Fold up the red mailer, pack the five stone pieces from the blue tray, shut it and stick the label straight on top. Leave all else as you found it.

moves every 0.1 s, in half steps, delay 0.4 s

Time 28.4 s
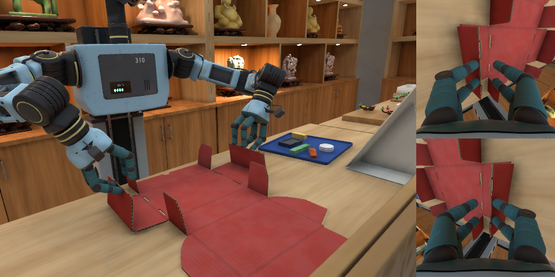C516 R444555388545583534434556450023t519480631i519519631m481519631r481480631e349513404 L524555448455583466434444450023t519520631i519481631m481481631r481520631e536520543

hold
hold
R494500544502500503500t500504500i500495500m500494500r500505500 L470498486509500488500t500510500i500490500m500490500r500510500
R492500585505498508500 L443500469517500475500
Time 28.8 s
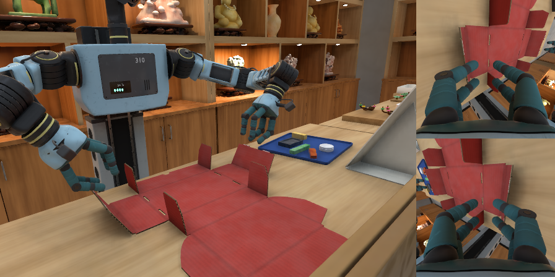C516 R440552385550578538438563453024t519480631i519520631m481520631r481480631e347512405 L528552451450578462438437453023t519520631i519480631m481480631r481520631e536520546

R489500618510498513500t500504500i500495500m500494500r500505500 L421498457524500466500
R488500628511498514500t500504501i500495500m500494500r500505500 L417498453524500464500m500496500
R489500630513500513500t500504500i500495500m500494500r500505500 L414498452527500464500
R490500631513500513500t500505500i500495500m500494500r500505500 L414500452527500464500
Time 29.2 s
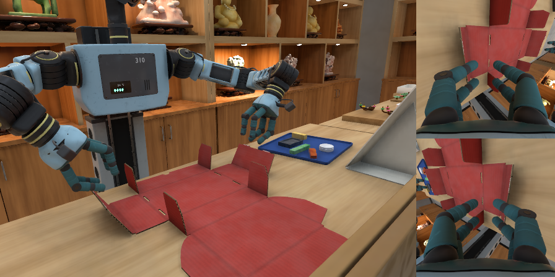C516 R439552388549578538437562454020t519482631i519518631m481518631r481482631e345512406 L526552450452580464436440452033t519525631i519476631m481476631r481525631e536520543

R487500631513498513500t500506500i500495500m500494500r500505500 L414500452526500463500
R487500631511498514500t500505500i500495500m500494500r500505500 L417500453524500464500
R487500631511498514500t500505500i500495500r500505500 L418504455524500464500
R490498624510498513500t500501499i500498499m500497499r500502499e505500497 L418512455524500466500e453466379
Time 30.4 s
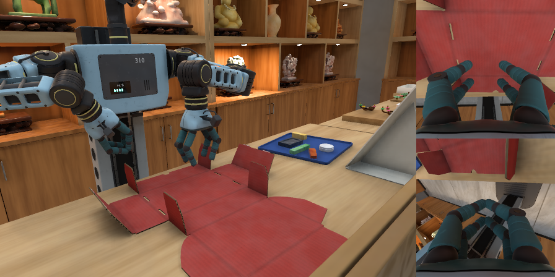C516 R435554439534580550426555461000t519495630i519505630m481504631r481494631e340510409 L486560427500600501420501440044t519530631i519470631m481470631r481530631e523515493

R509504492500502500500r500503498 L500530504
R514488482501502502500
R523472472505500504500m500497498
R528458466506500506500
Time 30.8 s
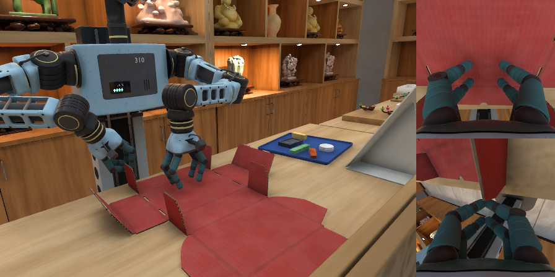C516 R435568438534579551426556462000t519493630i519506630m481505631r481492631e341515409 L479575423500600501420501440044t519530631i519470631m481470631r481530631e517521490

R532450461510500508500t500502500 Li500500501m500500501
R539448452510500508500i500497499
R545456444512500509500t500512494i500481489m500481489r500519489 Lt500501501
R550466436512500509500t500516491i500475484m500476484r500524485
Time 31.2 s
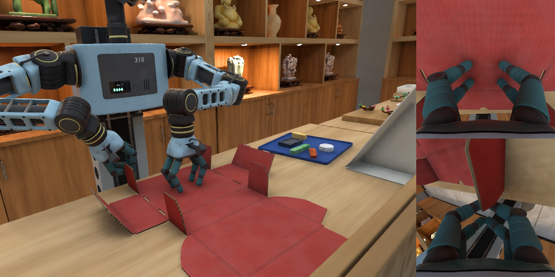C516 R437566435533579552426555463000t519493630i519506630m481505630r481492630e344516408 L479576423500600500420500440043t519529631i519470631m481470630r481530631e517521490

R550482436512500509500t500509495i500485491m500485491r500515492
R549496439512500509500t500502499i500495498m500495498r500504498 Lt500502500i500499501
R545508444511500510500t500499501i500500499m500499500r500500499e568506484 Lm500499501
R541516449511500510500t500499500i500501500m500499500
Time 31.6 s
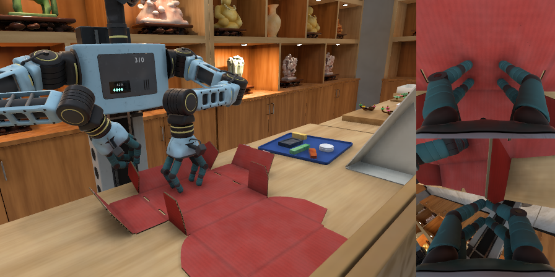C516 R443558428529577557423554466000t519495630i519505630m481504630r481494629e353517404 L479576423500600500420500440043t519529631i519470631m481470631r481530631e517521490

R533518458509500506500i500501500m500499499r500501499 Lr500500501
R524514471504500502500
R509480492491500494500
R501448502478502483500m500498499
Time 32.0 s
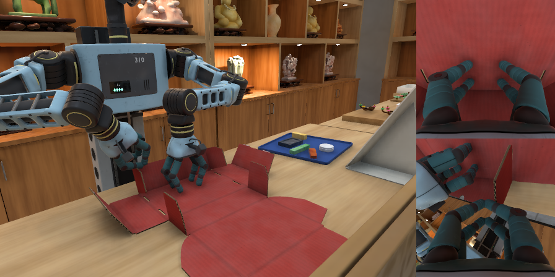C516 R451557417525574563420552470000t519492630i519505629m481505630r481492629e365518401 L479576423500600500420500440043t519530631i519471631m481471631r481530631e517522490

R516444481470502479500r500502500 Li500498500m500498501
R542464446469500477500t500506497i500492496m500491495r500510496
R565486415469500477500t500517490i500476484m500475483r500526484
R576498403469500477500t500498502i500503502m500503502r500496502 Li500498501
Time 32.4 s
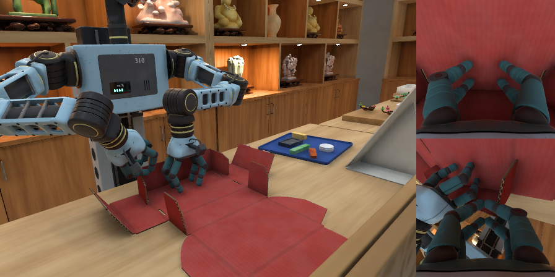C516 R454556413524574563420552470000t519492630i519506629m481505630r481492629e367517400 L479576423500600500420500440043t519530631i519471631m481471631r481530631e517522490

R579504399470500479500t500496502m500504502r500496502
R579504399470500479500m500504502r500496502
R579506399470502479500t500500501i500501501m500502501r500499501 Lt500500501
R579504399469502477500i500499500m500500501r500501500
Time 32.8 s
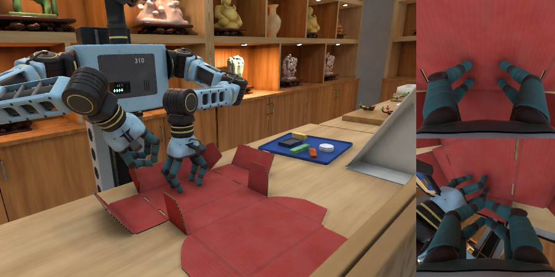C516 R461551403535580549427556461000t519494629i519505628m481504629r481494629e371515399 L479576423500600500420500440044t519531631i519470631m481470631r481530631e517522490

R578506398469502477500t500502500i500498500m500499500r500502500
R577510400469502477500t500504498i500494497m500494497r500506497 Lm500498501
R567530414471502480500t500516491i500477486m500477485r500523486
R554554431476502484500t500525483i500465471m500465471r500535472 Li500498500
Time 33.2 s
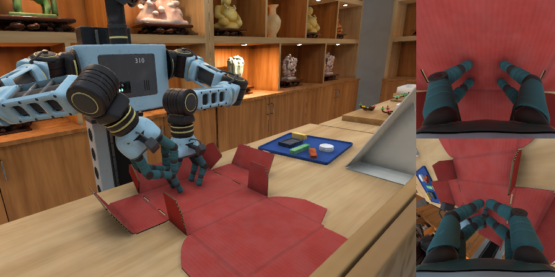C516 R473551388544582538434558452001t519490631i519508631m481508631r481490631e380514399 L479575423500600500420500440044t519530631i519470631m481470631r481530631e517522490

R531582459t500519488i500472479m500472479r500528480 Lr500501501
R514596484490502495500t500512493i500481487m500481487r500519488
R495572508t500497502i500503502m500503502r500496502 Lt500500499
R485530521493502497500m500504502
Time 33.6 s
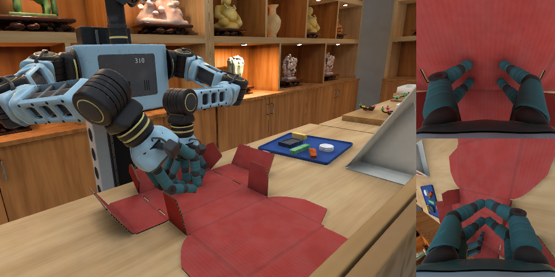C516 R486553371554580525441557443000t519494630i519505630m481505630r481494629e393513401 L479575423500600500420500440044t519530632i519470631m481470631r481530631e517522490

R476486529492502495500i500503502r500496502 Lr500502500
R473462536490500492500r500499501
R468452543488500491500t500501500i500500501m500500501
R463452554485500488500t500502500i500499500m500498500r500502500
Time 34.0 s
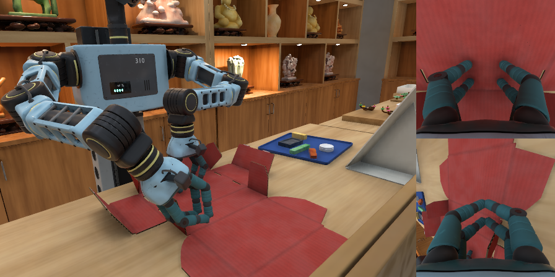C516 R490567367558580519443556439000t519493630i519506630m481506630r481492630e396519403 L479575423500600500420500440044t519530631i519470631m481470631r481530631e517522490

R455460561485500488500t500503498i500493496m500493496r500506497
R451470566485498488500t500515491i500476485m500474484r500524486 Lt500500501
R452484567485498488500t500525483i500464470m500463470r500535472
R454498566485498488500t500519488i500470478m500471479r500528480
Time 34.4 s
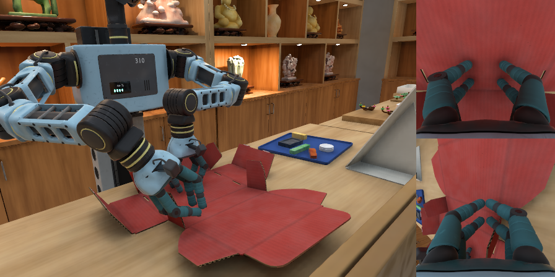C516 R486562371561578514445554436000t519492631i519508631m481509631r481490631e385519401 L479576423500600501420500440044t519530631i519470631m481470631r481530631e517522490

R458510561485500488500t500512493i500479487m500480487r500519488e424496514
R461518555488500489500t500506497i500488493m500489494r500510494 L504514502
R469522545490500492500t500499500i500498498m500499499r500500499 L504502502m500497501
R476522534494498494500t500497501i500501500m500502500r500498500 L504482502t500495500i500504500m500504500r500496500
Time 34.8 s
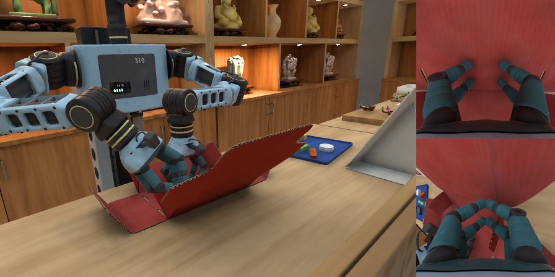C516 R478556381567574506449551431000t519495629i519505629m481505629r481495629e369519400 L478576424500600500420500440044t519530631i519470631m481470631r481530631e517522490

R487518520i500502500m500503500r500498500 L506446510m500505500r500495500
L510412520497500502500t500494500i500505500r500495500
L516408530489500509500t500495500i500505500m500506500r500495500
Rt500511494i500486492m500489494r500518491 L522422536479500520500t500495500i500505500m500505500r500495500
